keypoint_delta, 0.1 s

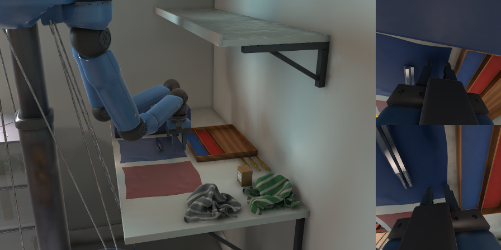R -44 679 1543, 0 100 0, 97 0 23, 31. L -79 678 1702, 0 100 0, 98 0 22, 32. Base. Camera 709, 0 35 94, 100 1 0

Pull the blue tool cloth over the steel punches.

R500506500 L500506500 B500500500
